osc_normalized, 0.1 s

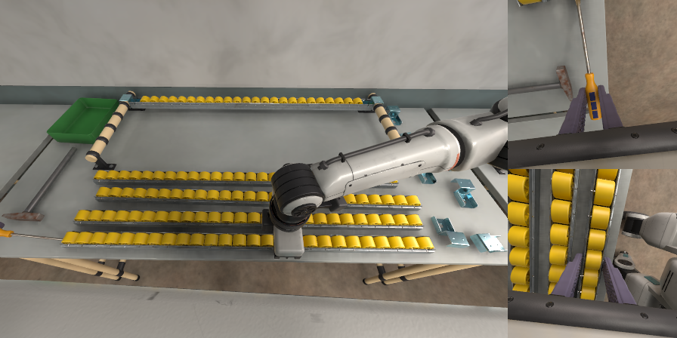R 286 -50 18, 0 0 -100, -100 -3 0, 40. L 261 619 71, -2 41 -91, -100 -4 0, 22. Base. Head 3 54. Camera 143 4 525, 58 3 -81, 5 -100 0

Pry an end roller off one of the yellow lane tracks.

[0.000, 0.000, 0.000, 0.000, 0.000, 0.000, 0.54, 0.001, -0.025, 0.035, 0.062, -0.005, 0.000, 0.99, 0.000, 0.000, 0.000, 0.000, 0.000]
